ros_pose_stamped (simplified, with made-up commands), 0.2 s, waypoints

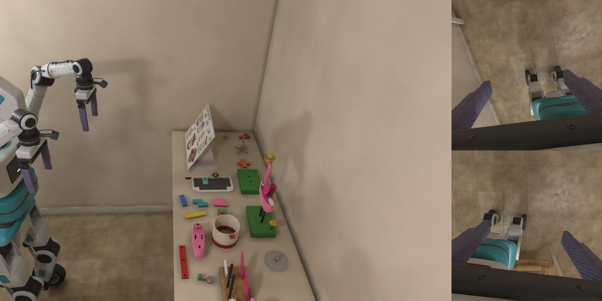R 321 -188 454, 0 0 -100, 0 -100 0, 128. L 413 152 516, 0 0 -100, 0 -100 0, 128. Base. Camera 914 -1188 1343, 8 82 -57, 99 -2 11
right_pose: {position: {x: 0.3214, y: -0.1884, z: 0.4535}, orientation: {x: -1.000, y: 0.001, z: 0.000, w: 0.001}}
right_gripper: {position: 0.1280}
left_pose: {position: {x: 0.4127, y: 0.1525, z: 0.5164}, orientation: {x: 1.000, y: 0.001, z: 0.001, w: 0.001}}
left_gripper: {position: 0.1280}
base: {forward: 0.0000, left: 0.0000, turn_left: 0.000}

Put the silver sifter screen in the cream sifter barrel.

right_pose: {position: {x: 0.3221, y: -0.1882, z: 0.4534}, orientation: {x: -1.000, y: 0.001, z: 0.000, w: 0.001}}
left_pose: {position: {x: 0.4135, y: 0.1527, z: 0.5162}, orientation: {x: 1.000, y: 0.001, z: 0.000, w: 0.001}}
base: {forward: 0.0143, left: 0.0000, turn_left: 0.016}
